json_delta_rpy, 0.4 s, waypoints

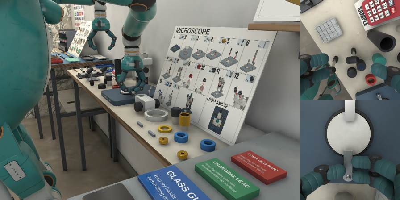R 428 -50 34, 0 1 -100, 100 6 0, 7, tips 0 -14 130, 12 10 131, -12 10 131. L 428 295 172, 0 0 -100, 86 -51 0, 57, tips 0 38 136, 12 -37 137, -12 -37 137. Base. Camera 34 -898 305, 46 83 -31, 87 -49 0

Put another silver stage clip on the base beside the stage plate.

{"right": {"position": {"x": -0.2, "y": -0.1, "z": -5.4}, "rotation": {"roll": 0.1, "pitch": 0.0, "yaw": 0.0}, "grip": 0.00, "thumb": {"thumb_x": 0.0, "thumb_y": 4.6, "thumb_z": -2.4}, "index": {"index_x": 0.0, "index_y": -2.9, "index_z": -1.5}, "middle": {"middle_x": 0.0, "middle_y": -4.3, "middle_z": -2.1}}, "left": {"position": {"x": -0.1, "y": -0.3, "z": 0.2}, "thumb": {"thumb_x": 0.0, "thumb_y": -0.1, "thumb_z": -0.5}, "index": {"index_x": 0.0, "index_y": -0.3, "index_z": 0.1}, "middle": {"middle_x": 0.0, "middle_y": -0.3, "middle_z": 0.0}}}
